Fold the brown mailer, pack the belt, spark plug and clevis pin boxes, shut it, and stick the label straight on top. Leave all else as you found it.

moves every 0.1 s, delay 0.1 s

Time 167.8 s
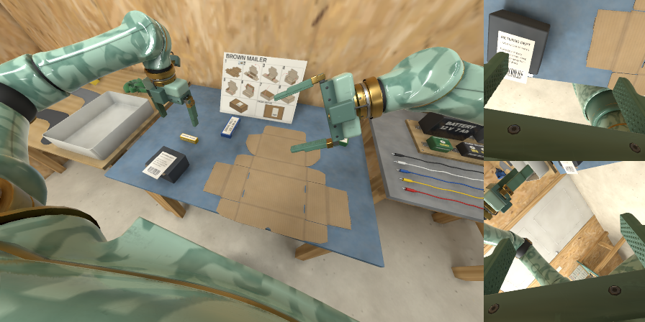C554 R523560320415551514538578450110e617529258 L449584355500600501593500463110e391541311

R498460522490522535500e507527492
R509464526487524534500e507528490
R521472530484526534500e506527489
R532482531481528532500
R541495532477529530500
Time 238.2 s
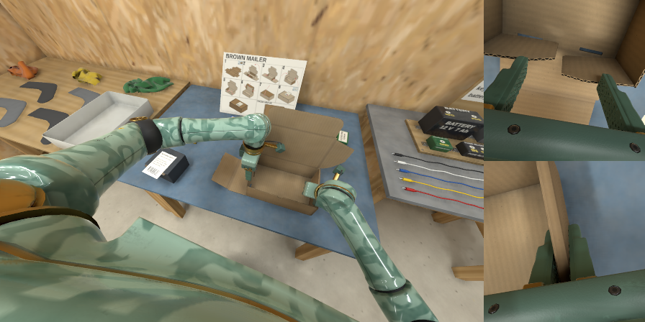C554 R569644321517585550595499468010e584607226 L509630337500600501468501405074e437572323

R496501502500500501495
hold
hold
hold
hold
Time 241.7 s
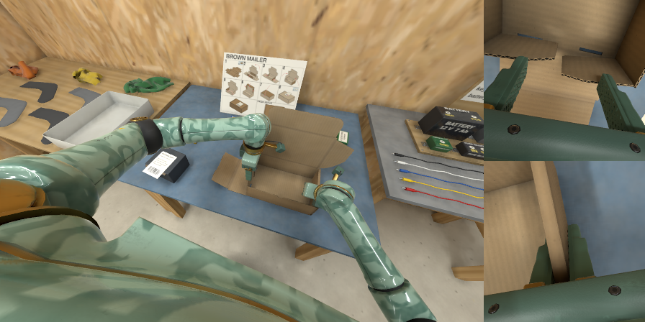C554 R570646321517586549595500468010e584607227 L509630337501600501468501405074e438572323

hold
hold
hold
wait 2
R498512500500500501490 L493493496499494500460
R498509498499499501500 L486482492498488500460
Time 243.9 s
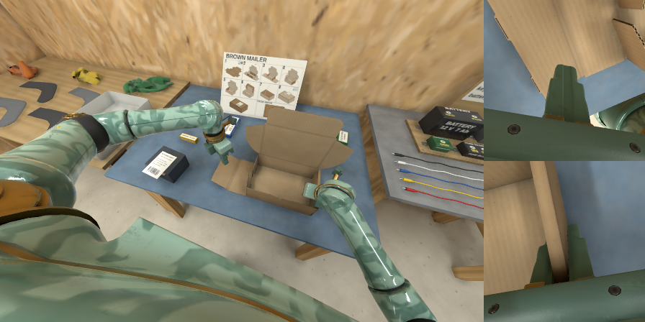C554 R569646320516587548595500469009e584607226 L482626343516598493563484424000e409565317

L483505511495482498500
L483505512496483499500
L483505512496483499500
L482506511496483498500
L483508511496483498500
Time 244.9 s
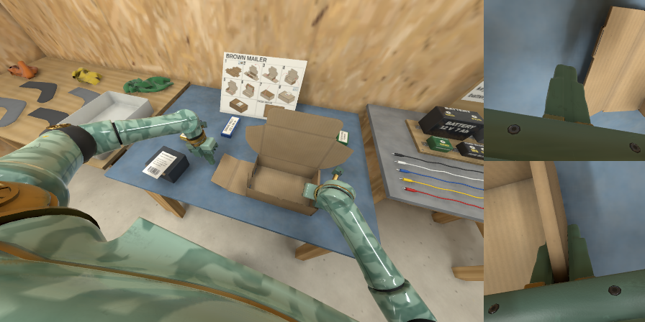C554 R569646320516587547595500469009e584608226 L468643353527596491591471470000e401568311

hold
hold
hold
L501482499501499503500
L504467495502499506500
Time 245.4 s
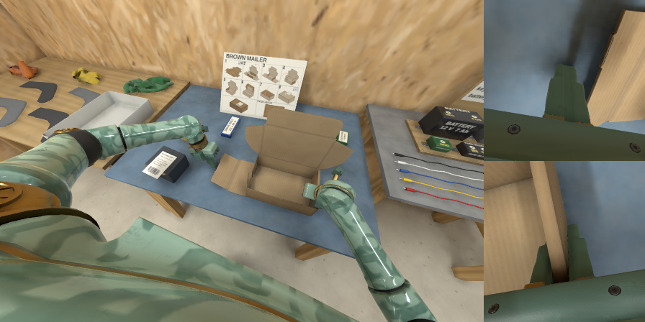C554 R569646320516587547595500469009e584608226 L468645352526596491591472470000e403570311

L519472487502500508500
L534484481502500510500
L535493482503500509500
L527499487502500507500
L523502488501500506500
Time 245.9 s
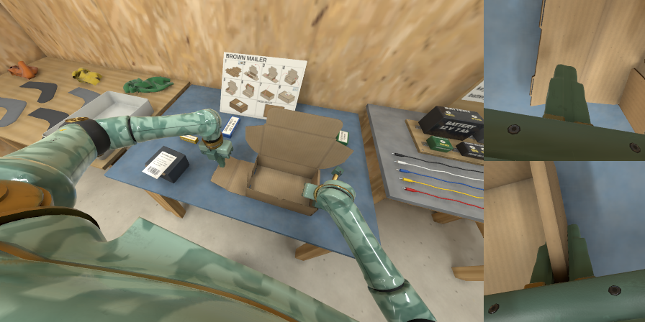C554 R569646320516587547595500469009e584608226 L480635346513599497594487470000e408567316

L525502488501500505500
L533502485502500505500
L541502482502500506500
L539502483
L533501486
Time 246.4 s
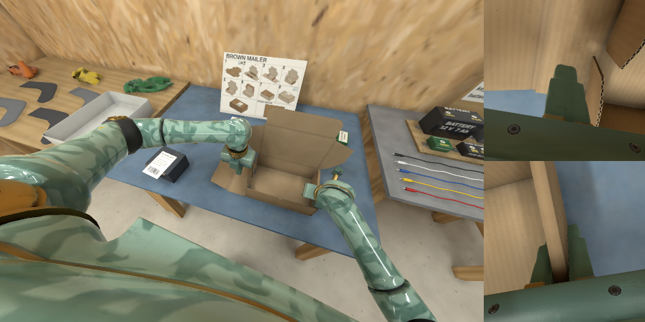C554 R569646320516587547595500469009e584608226 L499636336501600500595499470000e426570322

L527500487
L523500488
L520500485
L516500482
L511500480
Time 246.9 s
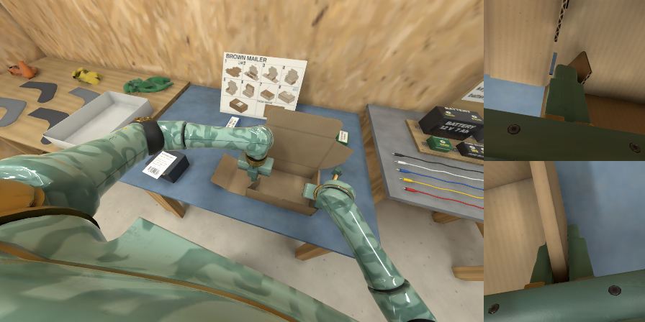C554 R569646320516587547595500469009e584608226 L512636329501600500595499470000e439572323

L507500480
L502500484
L500500489
L500501495
L500501500
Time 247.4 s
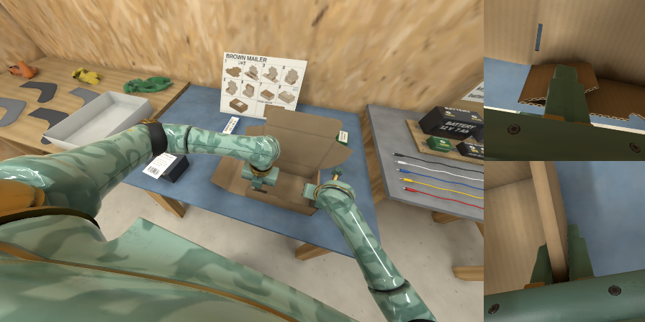C554 R569646320515587547595500469009e584608226 L514636320501600500595499470000e442573323

L499500511
L497500522
L492500526
L486500526
L479500522
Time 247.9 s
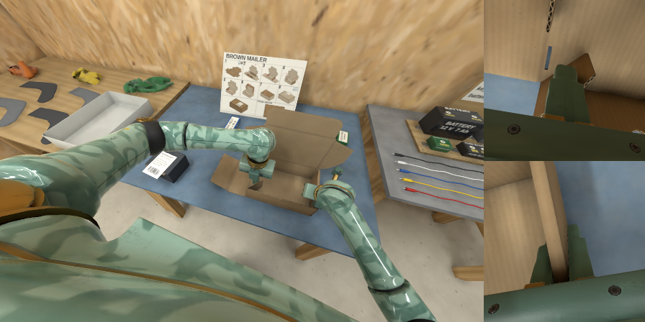C554 R569646320516587547595500469009e584608226 L511636329501600500595499470000e440572323

L473500519
L464500519
L459499520499500499500
L464499518499500497500
L472499514499500495500
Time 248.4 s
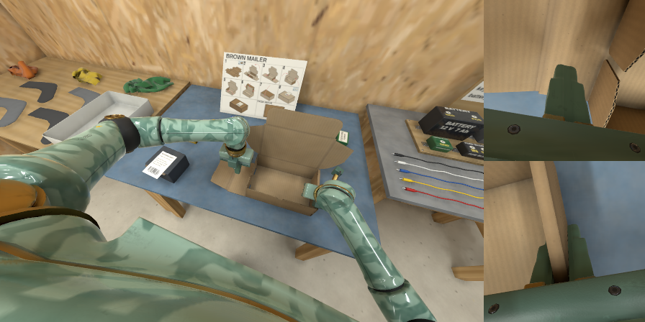C554 R569646320516587547595500469009e584608226 L493635339503600499595497470000e425569322

L477499512498500495500
L478500511498500495500
L477500512498500495500
L477500512498500495500
L477501512498500495500
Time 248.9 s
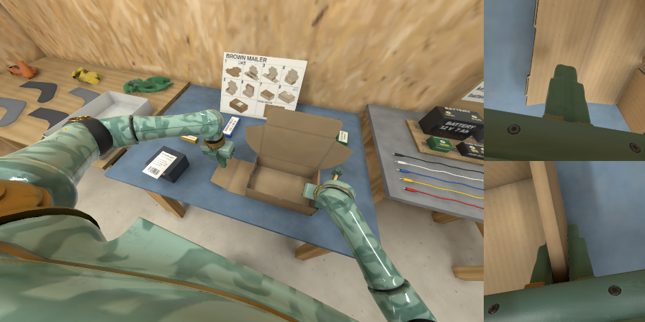C554 R569646320516587547595500469009e584608226 L480635346513599496594487470000e410567317

L477503512498500494500
L476512512498500492500
L477521511497500491500
L488525506498500494500
L500524501
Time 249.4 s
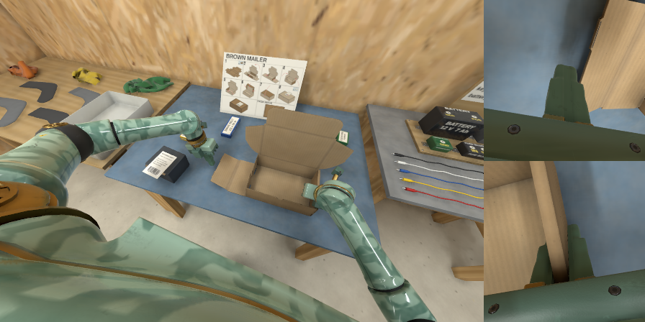C554 R569646320516587547595500469009e584608226 L467641351526596491591472471000e401567311

L505514499
hold
hold
L505501498
L510502497
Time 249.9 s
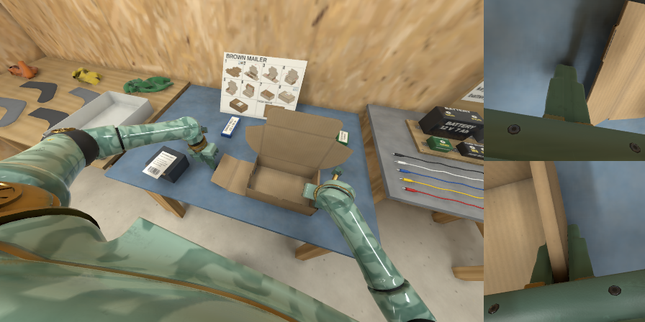C554 R569646320516587547595500469009e584608226 L468646351527596492591472471000e402570310

L509502498
L506500499
L505493499
L506486498
L509483497500500501500
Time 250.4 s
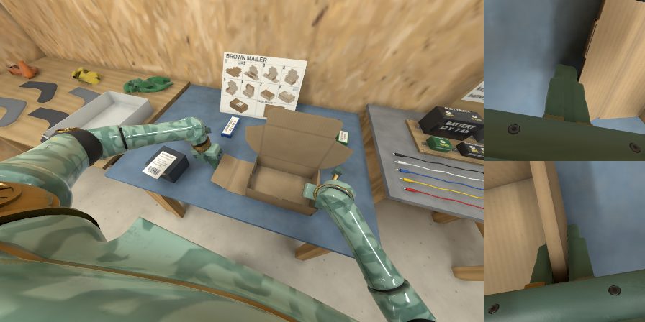C554 R569646320516587547595500469009e584608226 L472645350527596492591472470000e403570311

L513483496500500502500
L518484495500500502500
L521485494501500502500
L524485493503499500500
L525487492504498498510
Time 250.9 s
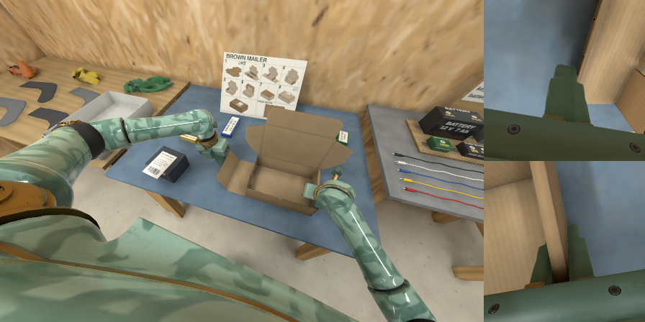C554 R569646320516587547595500469009e584608226 L480635347524597494592476470000e405568314

L521493494500499493500
L516499495495501489531
L514502496493501487500
L515505496493501486523
L513509497493501485500
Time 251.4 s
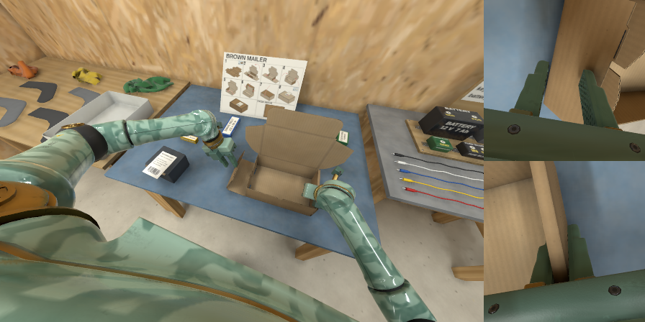C554 R569646320516587547595500469009e584608226 L490633344540591489587459472048e406569314

L510513497493500483510
L509516497493500483500
L508515498494500484500
L506509499497500490500
hold
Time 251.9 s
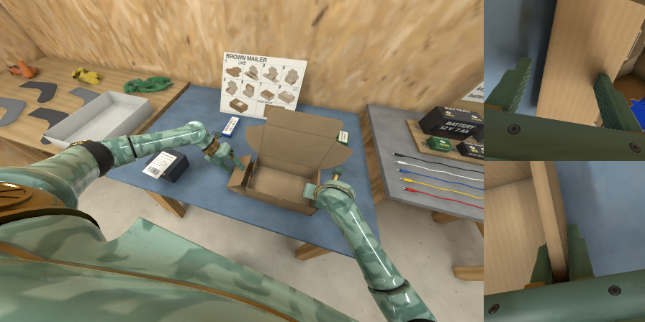C554 R569646320516587547595500469009e584608226 L494639342563574479571433478066e407578309

hold
hold
L504502500499500497500
L507502500498500494497
L507501499498500495500
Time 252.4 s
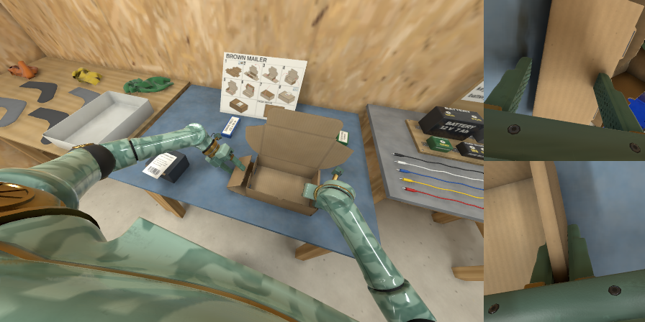C554 R569646320516587547595500469009e584608226 L496640342568570478567428479066e407580308

L506499499499500497500
L505496499
L504492499
L506489499
L509488498500500501500
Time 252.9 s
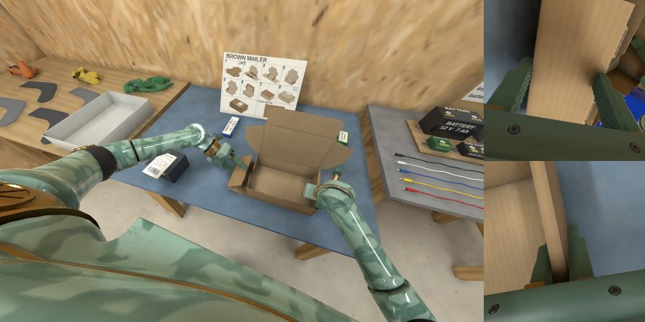C554 R569646320516587547595500469009e584608226 L498638342571567477564426480064e408581307

L511487497500500502497
L512488497501500503500
L513490496
L513491496500500502500
L514493496500500502500
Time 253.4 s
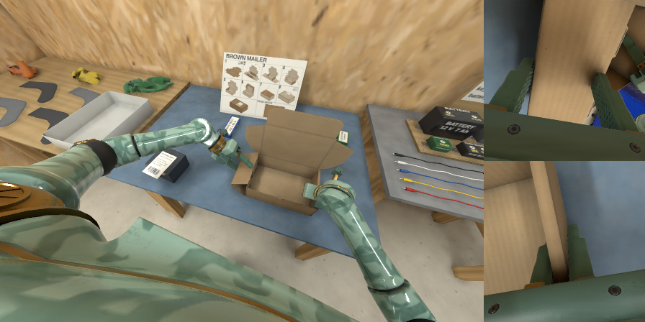C554 R569646320516587547595500469009e584608226 L504631340568570478566428479061e409578310

L515494496501500502500
L514497496501500502497
L511499497501500502500
L509500497501500504500
L508501498502500506500
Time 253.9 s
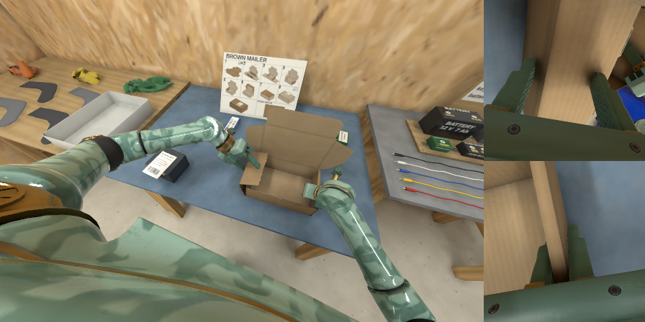C554 R569646320516587547595500469009e584608226 L510629338565573479570432478059e412577312

L507502499504498506500
L505503499507496506500
L504504499509496508497
L503505499510496510500
L503504501512495510500
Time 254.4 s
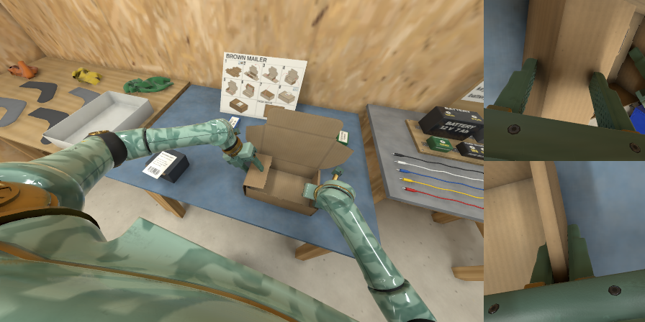C554 R569646320516587547595500469009e584608226 L512630337554584492580446474056e415576315

L502503502513495510500
L502504503511496508500
L501507503509497505500
L501508502508498504500
L501508502508498505497e507503501
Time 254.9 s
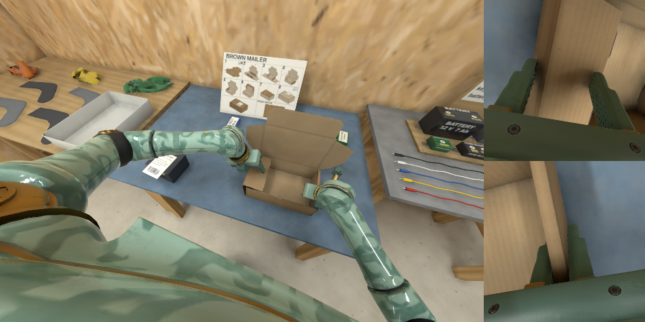C554 R569646320516587547595500469009e584608226 L513632338542590513588463472055e419576316

L500508502509498505500e508503501
L500508503510498505500
L499511503510498506497
L499514504509498507490
L498518505509499508500
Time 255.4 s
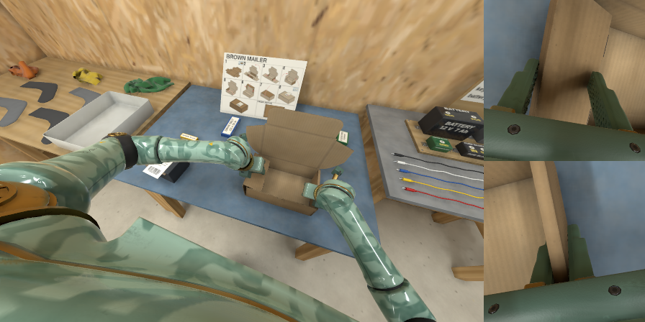C554 R569646320516587547595500468009e584608227 L514634339534588532592475470051e422579317

L497521506510499509500
L496524507510498510495
L495528508510498512487
R501502503500500500500 L501502503499500500500
hold
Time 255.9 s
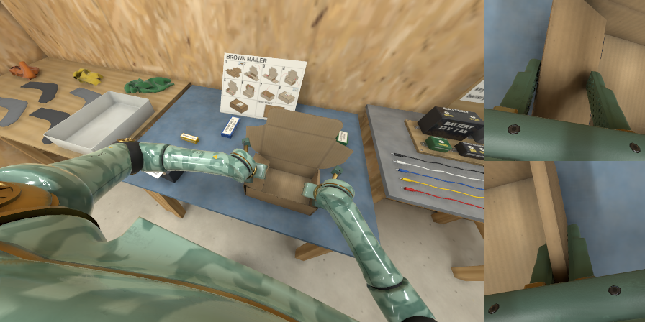C553 R569646321516587547595500468009e584608228 L514634340529583547594485469047e425582316

L502501503498501500512
hold
hold
L499500500
R500502500500500500500 L499499500500499501500
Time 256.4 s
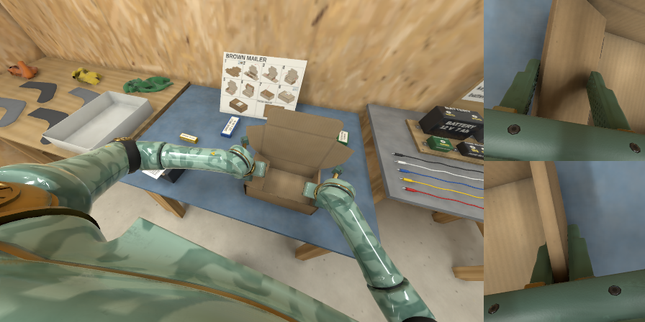C554 R569646320516587546595499468009e584607227 L514634339532585542593481468050e424581314

L499497500500499502500
L500496500500499503500
L501497500
L501497500500500500488
L500499500500500500500
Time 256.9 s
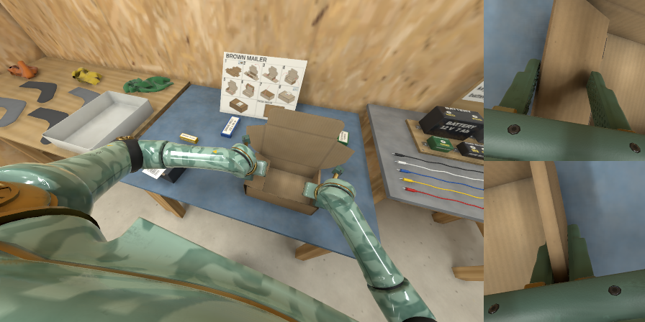C554 R570646320516587546595500468009e584607227 L514633339529586543594484470050e425581315

hold
L500501500500500500497
L500500500
hold
hold
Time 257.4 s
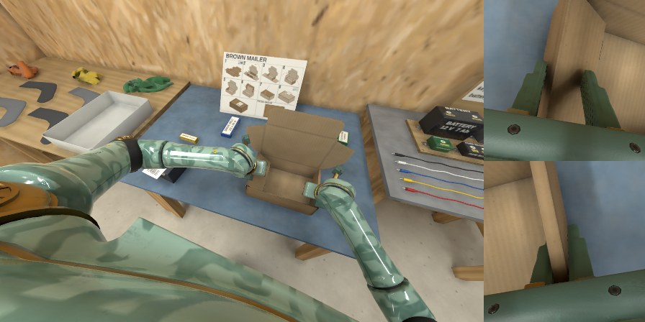C554 R570646320516587546595499468009e584607227 L513633339529586543594483470037e425581315

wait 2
L500501500
L500503500501500501500
L500505501503500503500
L501506501503500503503
L500507501502500503500
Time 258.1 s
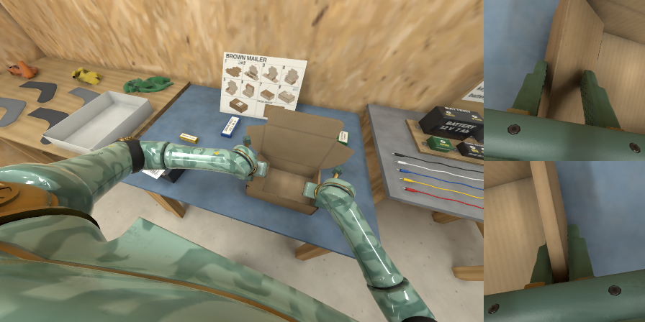C554 R570646320516587546595499468009e584607227 L514634339527585545594487469036e426582315

L500507501502500503500
L500507501502500503497
L500507501502500503500
L500506501502500503500
L500506501501500503500
